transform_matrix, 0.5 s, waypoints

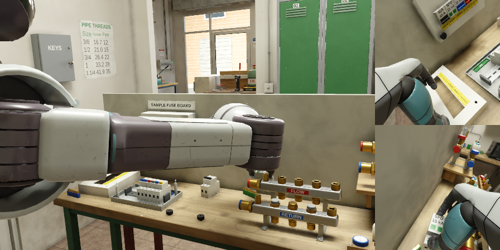R 929 -164 1001, 30 9 -95, 27 -96 0, 30, tips 21 21 154, 23 88 155, 9 56 78. L 653 474 1019, 0 0 -100, -100 -1 0, 47, tips 21 -11 154, 21 -104 155, 8 -54 93. Base. Camera -168 -745 1421, 75 64 -19, 64 -77 -5
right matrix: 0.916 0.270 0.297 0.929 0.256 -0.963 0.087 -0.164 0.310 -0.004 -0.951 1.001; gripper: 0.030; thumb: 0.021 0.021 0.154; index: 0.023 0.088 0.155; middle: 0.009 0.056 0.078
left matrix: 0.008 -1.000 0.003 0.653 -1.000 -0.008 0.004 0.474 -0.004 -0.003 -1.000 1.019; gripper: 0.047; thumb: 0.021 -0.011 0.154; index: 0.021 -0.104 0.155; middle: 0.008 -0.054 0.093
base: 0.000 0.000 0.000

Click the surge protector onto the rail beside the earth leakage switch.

right matrix: 0.769 0.590 0.247 0.876 0.559 -0.808 0.188 -0.059 0.310 -0.007 -0.951 1.035; gripper: 0.015; thumb: 0.026 0.048 0.148; index: 0.026 0.064 0.149; middle: 0.009 0.056 0.079
left thumb: 0.021 -0.012 0.154; middle: 0.008 -0.055 0.093
